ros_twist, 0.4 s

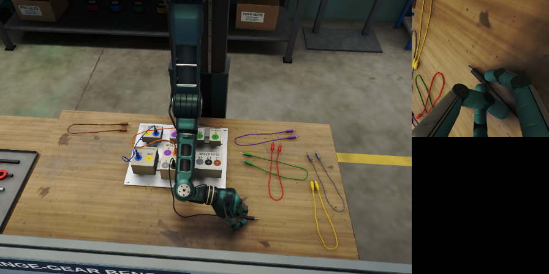R 420 228 859, -1 64 -77, 2 -77 -64, 26, tips 0 30 106, 14 8 152, -15 9 151. Base. Camera 917 158 1866, -63 -8 -77, -13 99 0

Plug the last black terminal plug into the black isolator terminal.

twist: {linear: {x: 0.001, y: 0.001, z: -0.005}, angular: {x: 0.00, y: 0.00, z: 0.00}}
gripper: {position: 0.030}
thumb: {thumb_x: 0.000, thumb_y: 0.000, thumb_z: 0.000}
index: {index_x: 0.013, index_y: 0.007, index_z: 0.005}
middle: {middle_x: -0.001, middle_y: -0.001, middle_z: 0.004}
cmd_vel: {linear: {x: 0.000, y: 0.000}, angular: {z: 0.000}}
